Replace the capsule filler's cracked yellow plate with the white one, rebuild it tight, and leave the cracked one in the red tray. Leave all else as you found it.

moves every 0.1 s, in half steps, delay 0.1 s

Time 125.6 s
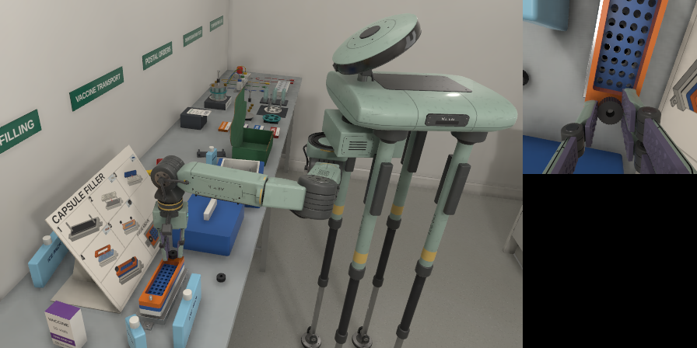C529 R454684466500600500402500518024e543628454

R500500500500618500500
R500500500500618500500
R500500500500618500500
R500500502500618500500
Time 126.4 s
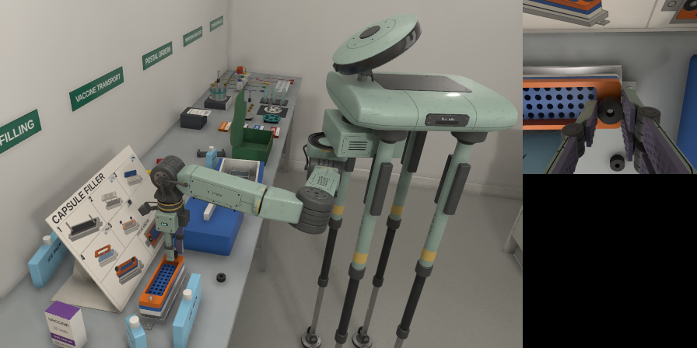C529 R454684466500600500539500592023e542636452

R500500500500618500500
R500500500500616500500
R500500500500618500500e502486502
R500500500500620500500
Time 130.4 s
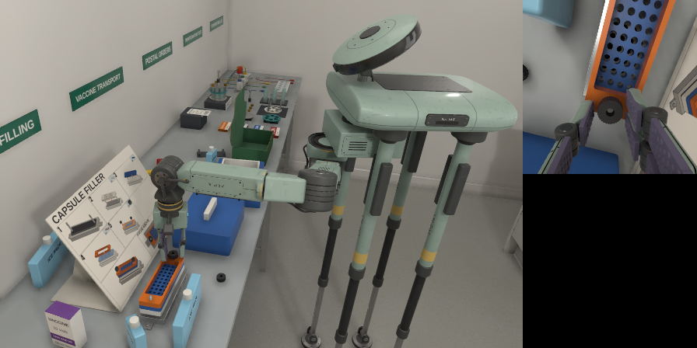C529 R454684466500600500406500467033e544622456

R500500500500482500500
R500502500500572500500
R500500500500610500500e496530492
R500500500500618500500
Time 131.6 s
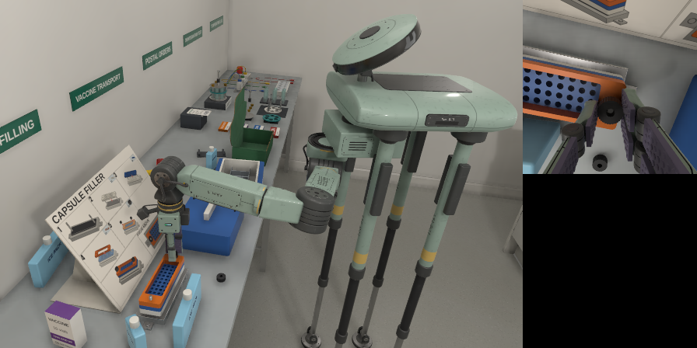C529 R454684466500600500517500598023e542636452

R500500502500618500500
R500500502500620500500
R500500502500620500500
R500500502500620500500e498488502
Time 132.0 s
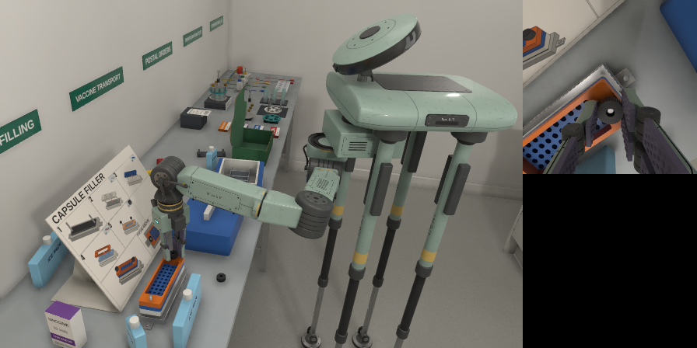C529 R454684466500600500587500549023e542639452

R500500502500620500500
R502500502500618500500
R502500500500618500500
R502500500500618500500
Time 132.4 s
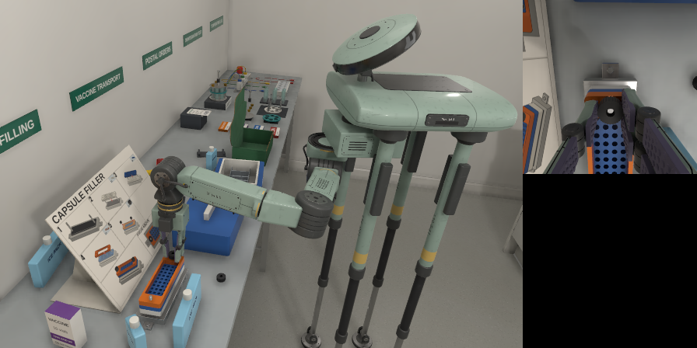C529 R454684466500600500592500462024e542639452

R502500500500620500500e498486502
R500500500500620500500
R500500500500622498500
R500500500500612498500
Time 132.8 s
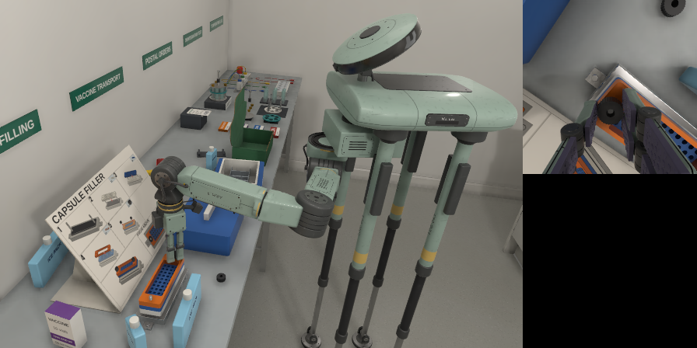C529 R454684466500600500529500404024e542639452

R500500500500572500500
hold
R502500500500506500500
hold
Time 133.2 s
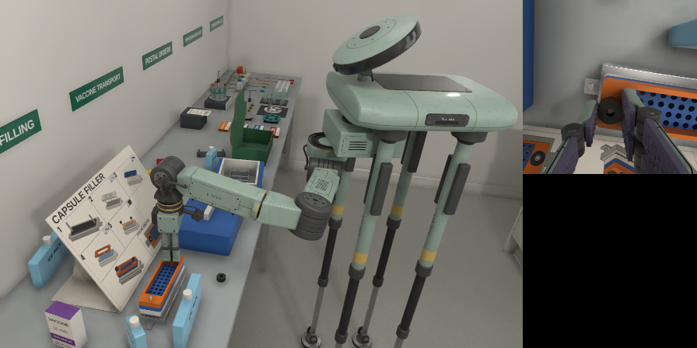C529 R454684466500600500498500400023e541640452

R500500500500494500510
R500500500500452500509
R500500500500406500500
R500500500500388500500
R500500500500382500500
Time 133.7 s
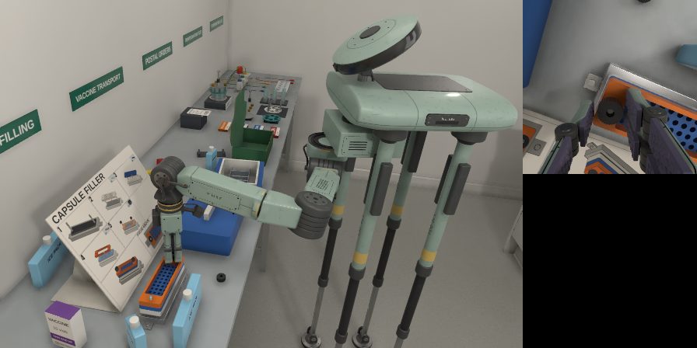C529 R454684466500600500544500410033e542638452

R500498500500384500500
R500500500500400500482
R500500498500480500500
R500500500500570500500
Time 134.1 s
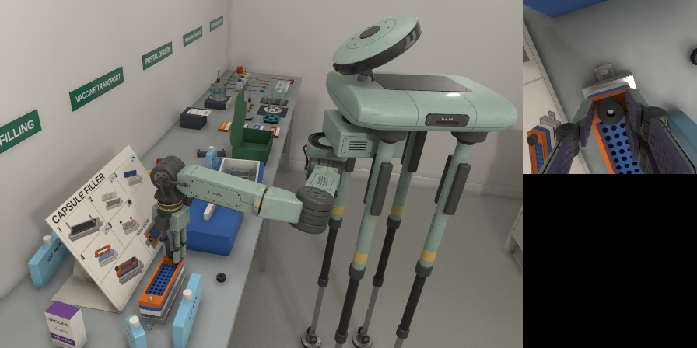C529 R454684466500600500593500464026e542635452

R502500500500610500500
R500500500500618500500
R500500500500620500500
R500500500500612500500
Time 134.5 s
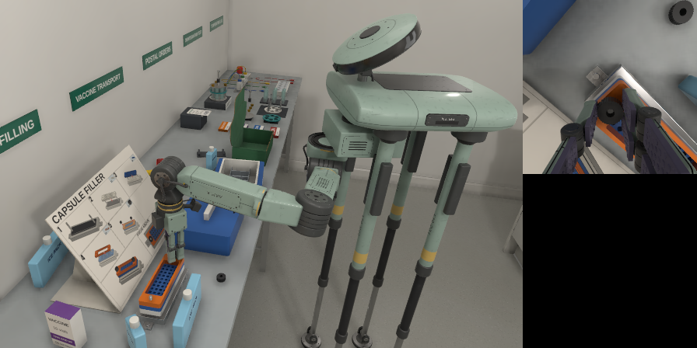C529 R454684466500600500529500404024e542639452

R500500500500572500500
R500500500500526500500
R500500500500506500500
hold
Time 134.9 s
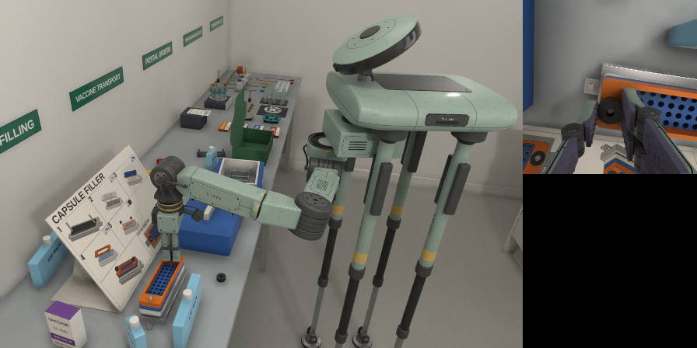C529 R454684466500600500498500400023e541640452

R500500500500502500518
hold
hold
hold
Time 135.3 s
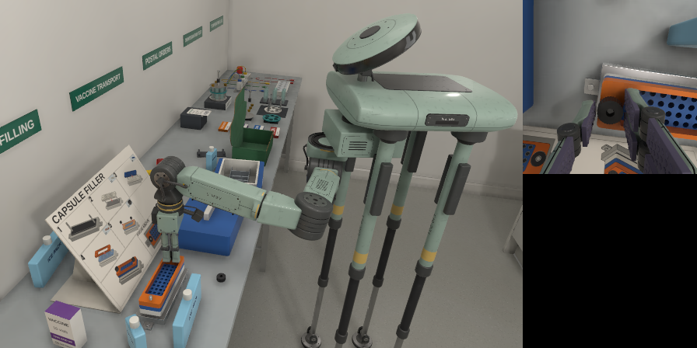C529 R454684466500600500497500400037e541640452

hold
hold
R500496500500496500500
R502474500500478500500
R504452500500454500500
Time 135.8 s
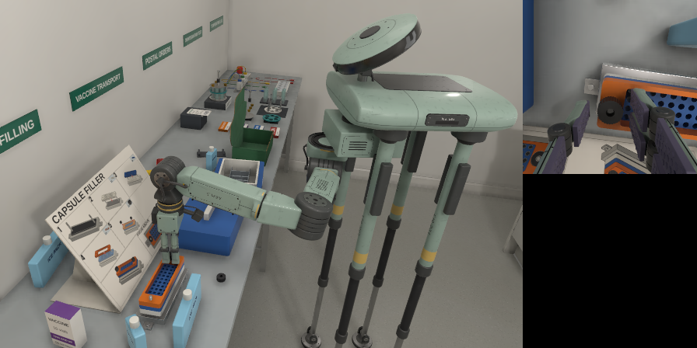C529 R454682466500600500504500400042e541638452

R512448497500426500500
R522456497500404500500
R532468497500396500500
R542478496500394500500
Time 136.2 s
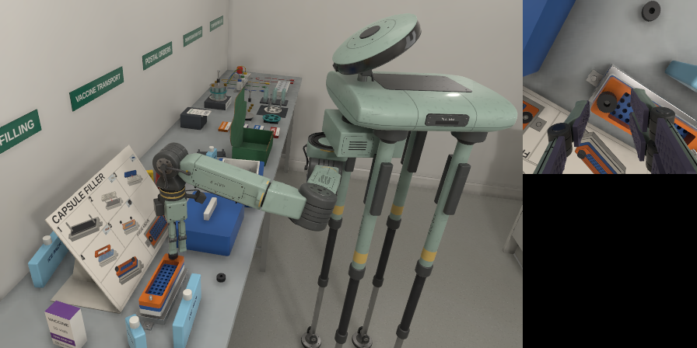C529 R457673466500600500557500418042e546631453

R552490494500394500500
R560496493500392500500e564470499
R562498493502396500500e566468503
R564500495502396498500
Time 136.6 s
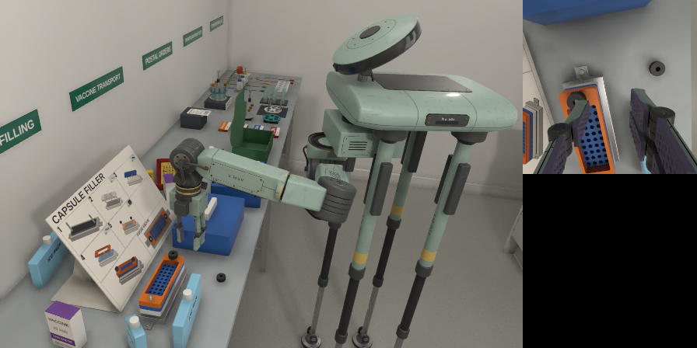C529 R471671464500600500600500495042e560624452

R562502495502394498500
R558506494500394500500
R548514494500396500500e550498504
R538524496502396500500e538508500
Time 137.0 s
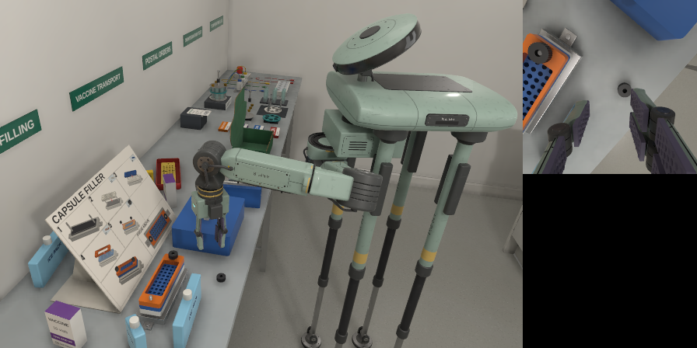C529 R482672463500600499579501561042e573620454

R526536497502396500500e528506501
R516540499500404498500e516522493
R508526500500442498500e504524492
R502510498
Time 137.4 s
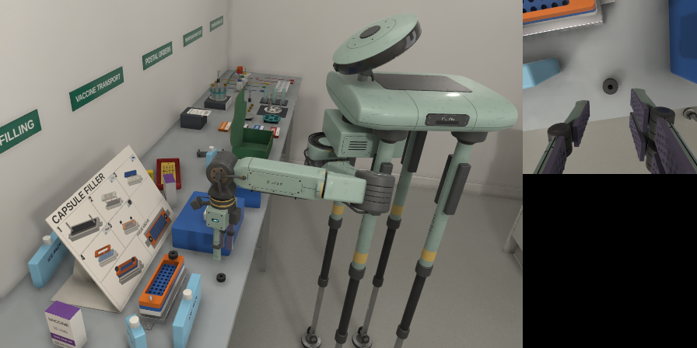C529 R487679463500600500520500598042e577624453

hold
R500500500500500500500
hold
R500504500
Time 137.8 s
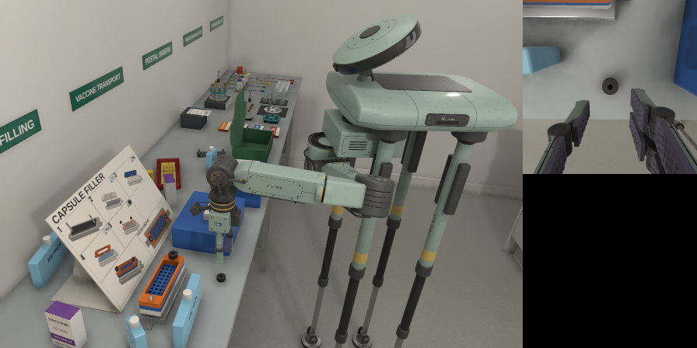C529 R487680463500600500516500599042e577624453

R500524502
R498548502
R498562500
R500566500
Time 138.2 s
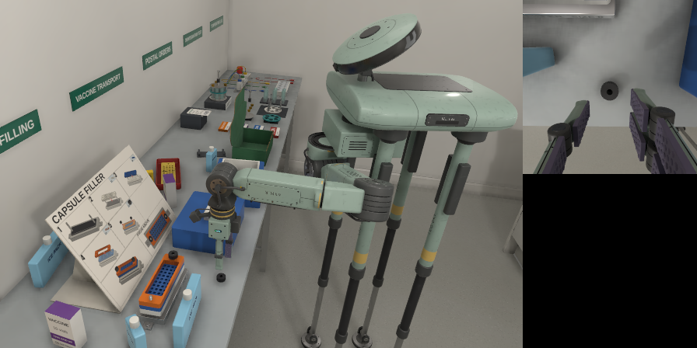C529 R487689463501600500516500599042e577628452

R500556502
R500542502
R500532500
R500522500
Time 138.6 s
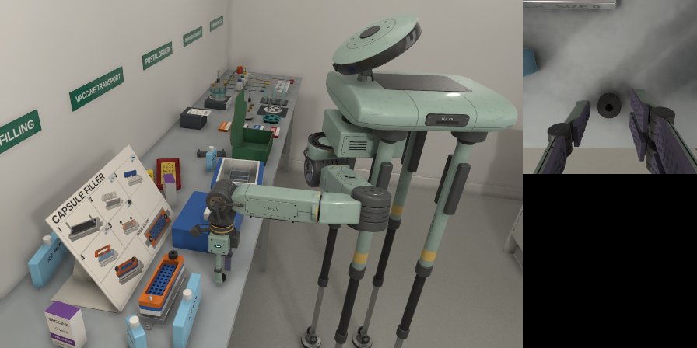C529 R487699463500600500516500599042e577632451

R500510500
hold
R500500500
R500500500500500500473
hold
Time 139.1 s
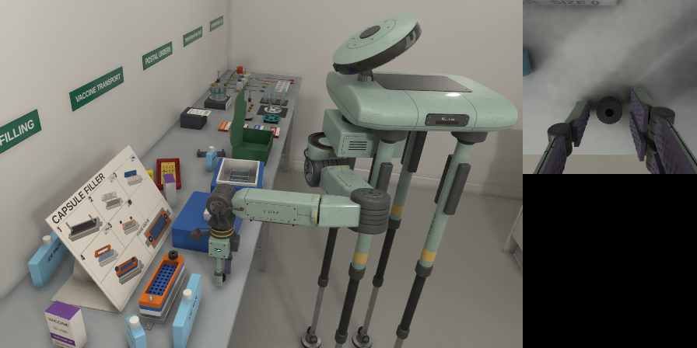C529 R487700463500600500516500599042e577633451

hold
hold
hold
hold
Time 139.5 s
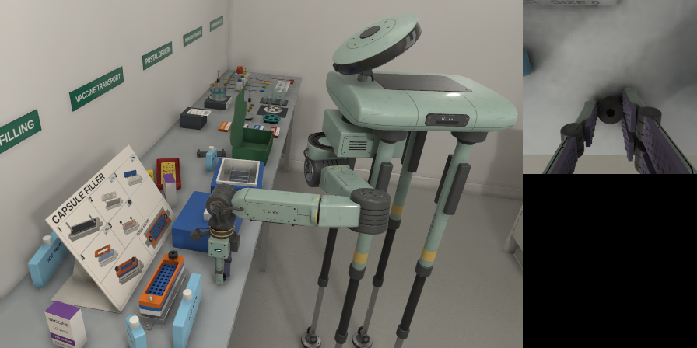C529 R487700463500600500516500599024e577633451

hold
hold
hold
hold
R500470500
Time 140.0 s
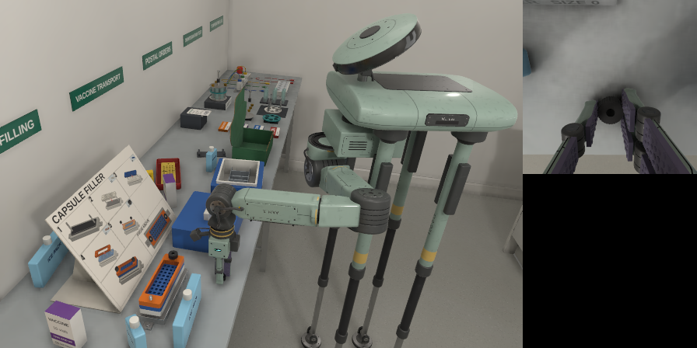C529 R487700463500600500516500599023e577633451

R500438500500490500500
R498422496500454500500
R492422492500416500500
R483430487500400500500e486468509
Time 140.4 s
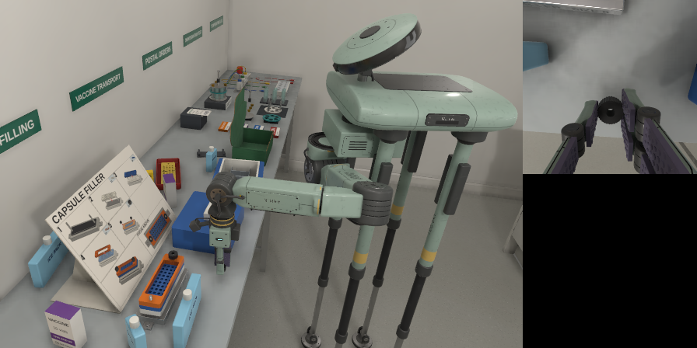C529 R487687463500600500492500600023e577623453

R477440481500398500500e478480505
R469452473500400500500e468494499
R463460466500398500500e460492500
R454472460500398500500e454480506
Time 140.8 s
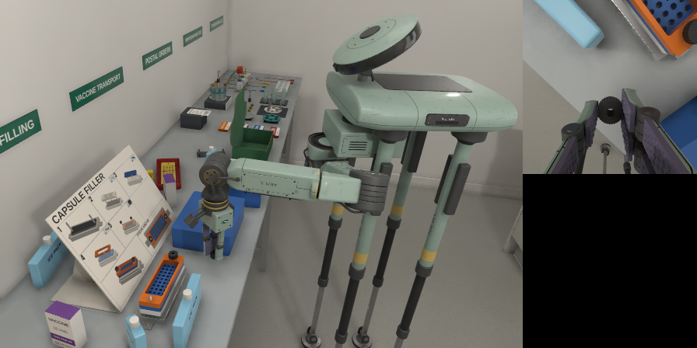C529 R481675458500600500425500566023e570621454

R446480452498396500500e444496500
R438490447498398500500e436508499
R434498443500398500500e430500505
R431500439498396500500e426492511
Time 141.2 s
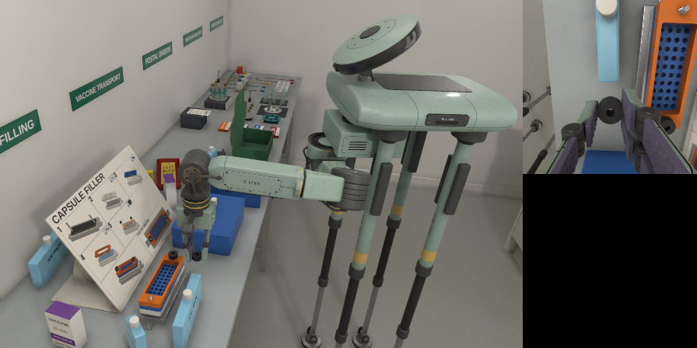C529 R469671447500600501400500494023e556620454

R431500439496396500500e422496513
R431502439498398500500
R433508441498398502500
R446524452496398500500
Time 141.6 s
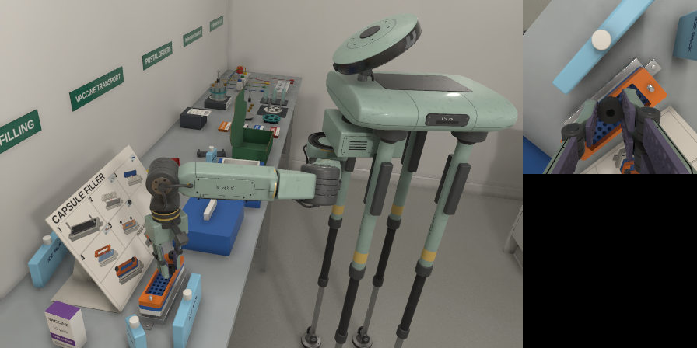C529 R454671434501600501433502426023e538621458

R463538468496402500500
R479542483498432502500
R494538492500466502500
R500522498500486500500
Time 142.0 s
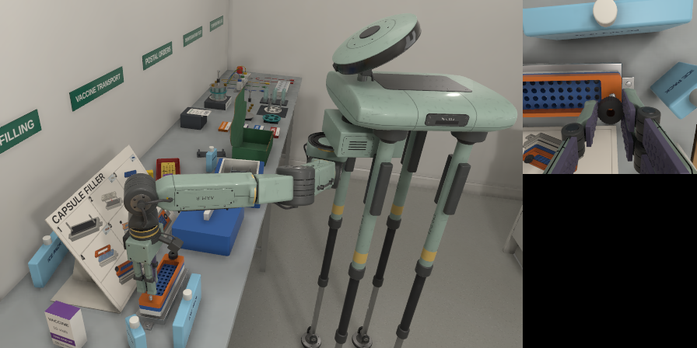C529 R447678428500600500487500401023e532624459

hold
hold
hold
R500506500500486500500
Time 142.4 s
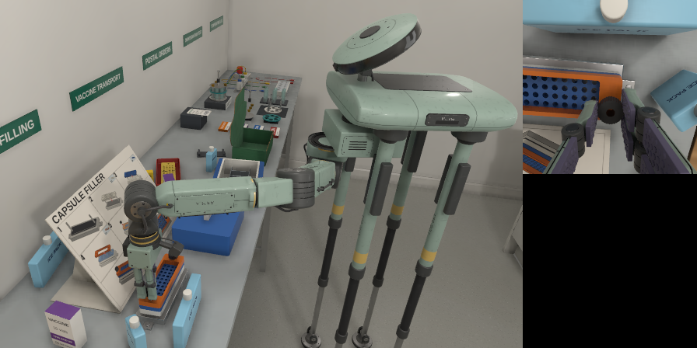C529 R447680428500600500491500400023e532624459

R500510500500474500500
R502510500500480500500
R500508500
R500510500
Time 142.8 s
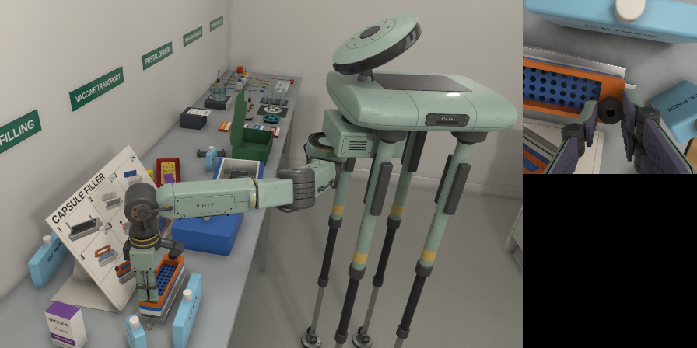C529 R447682428500600500504500400023e532625459

R500510500500508500500
R500506500500546500500
R500504500500588500500
R500502500500608500500
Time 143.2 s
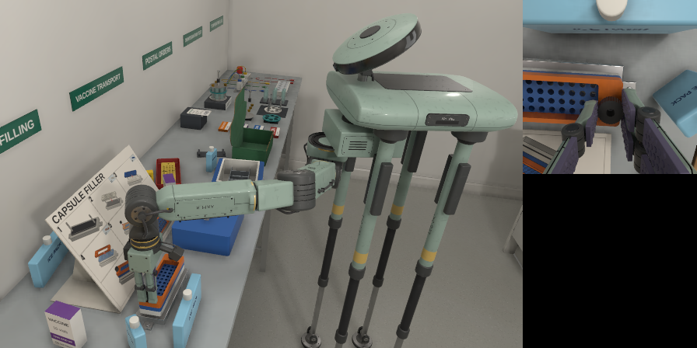C529 R447683428500600500471500404023e532626458

R500502500500614500500
R500502500500612500500
R500502500500610500500
R500502500500612500500
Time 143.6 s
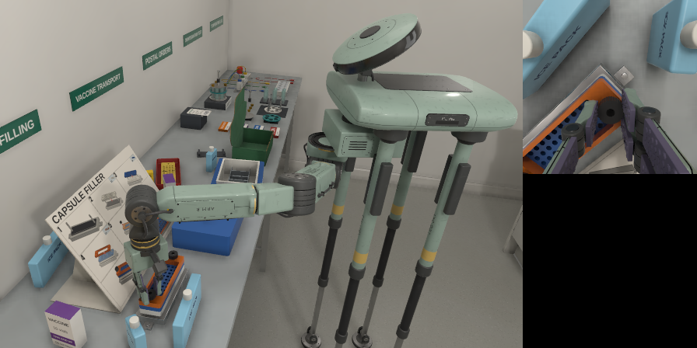C529 R447683428500600500409500458023e532628457

R500502500500612500500
R500502500500612500500
R500502500500610500500
R500502500500610500500
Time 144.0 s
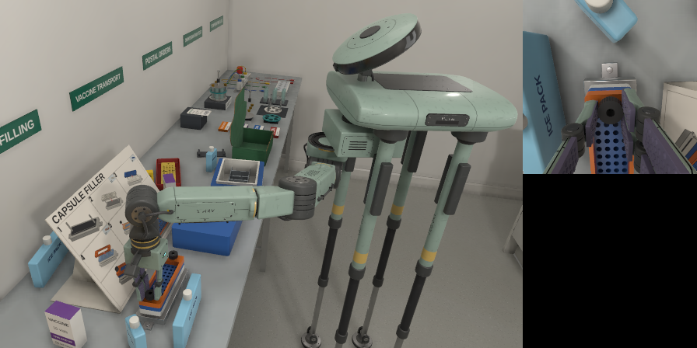C529 R447683427500600500409500541023e533630457

R500502500500608500500
R500502500500610500500
R498502500500610500500
R498502500500612500500
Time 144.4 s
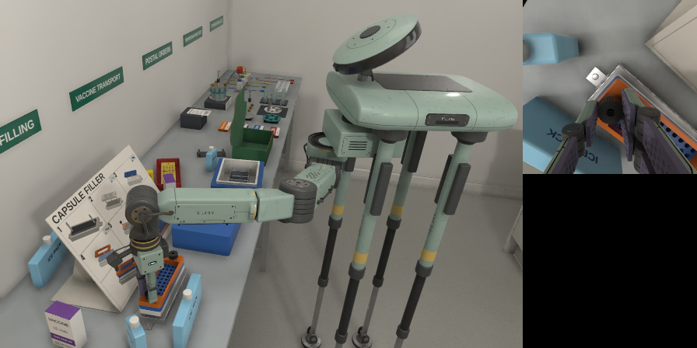C529 R447683427500600500468500595023e532632456

R500502500500612500500
R500502500500610500500
R500502500500612500500
R500502500500608500500
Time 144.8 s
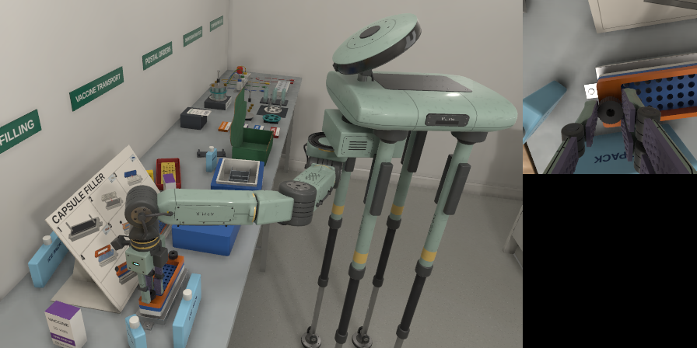C529 R447683427500600500550500587023e532634456

R500502500500610500500
R500502502500612500500
R500502502500610500500
R500502502500610500500
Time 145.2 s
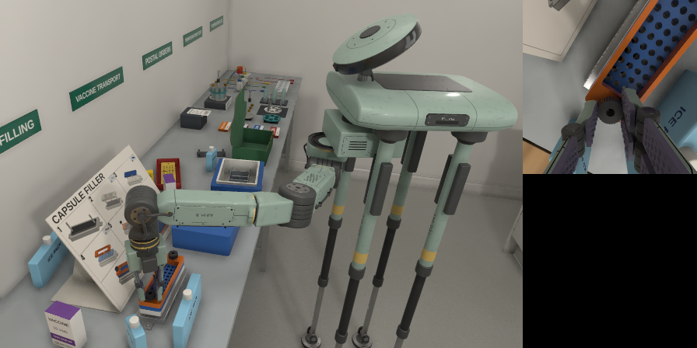C529 R447683427500600500598500521023e532635456

R500502500500610500500
R500502500500610500500
R500502500500610500500
R500502500500610500500
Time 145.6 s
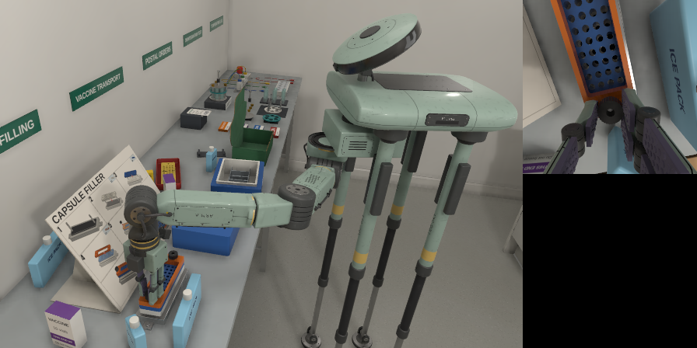C529 R447683427500600500581500442023e532636456

R500502500500602500500
R500502500500564500500
R500502500500524500500
hold
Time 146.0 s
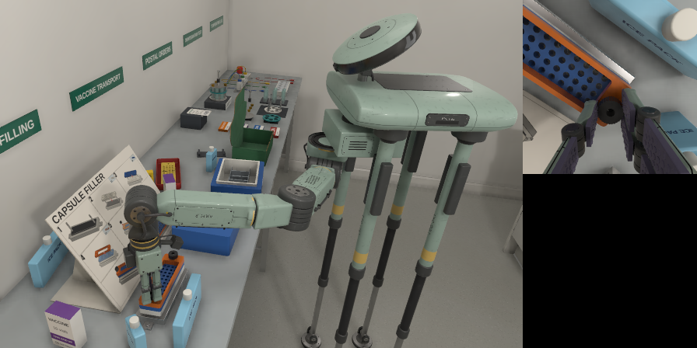C529 R447683428500600500544500410023e532637456

hold
R500502500500448500510
R502500500500398500509
R502500500500382500500
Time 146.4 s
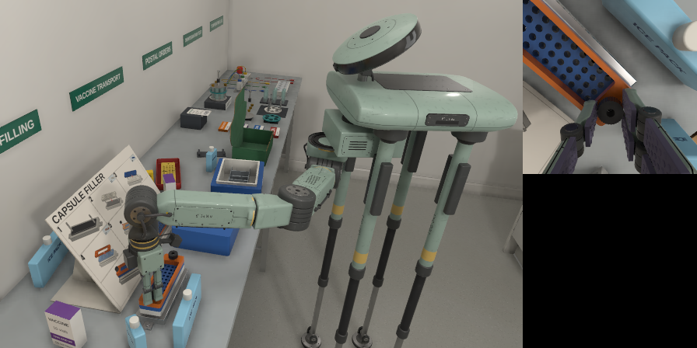C529 R447684428500600500573500432030e532636456

R500498498500382500500
R500498498500382500500
R500500500500382500500
R500500500500382500500
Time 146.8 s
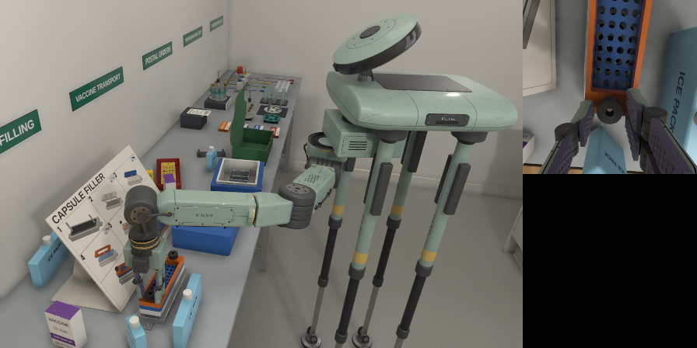C529 R447683427500600500599499515033e532635456

R500500500498384500500
R500500500498384500500
R500500500500382502500
R500500500500382502500
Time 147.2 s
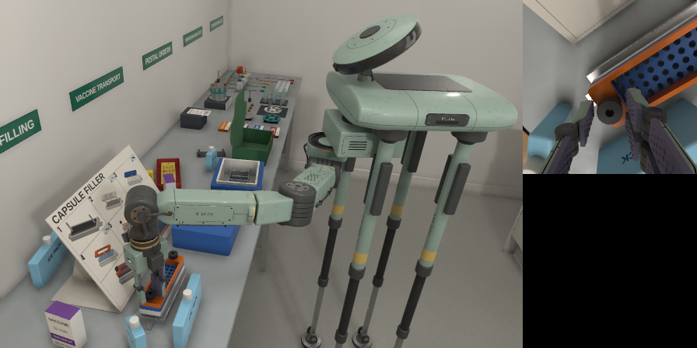C529 R447683427500600500550500587033e532633456

R500500500500382500500
R500500500500380500500
R500500500500382500500
R500500500500382500500
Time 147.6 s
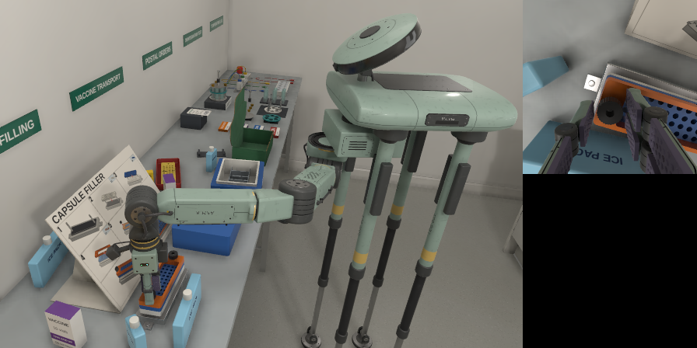C529 R447683427500600500464500593033e532632456

R500500500500382500500
R500500500500382500500
R500500500500382500500
R500500500500382500500
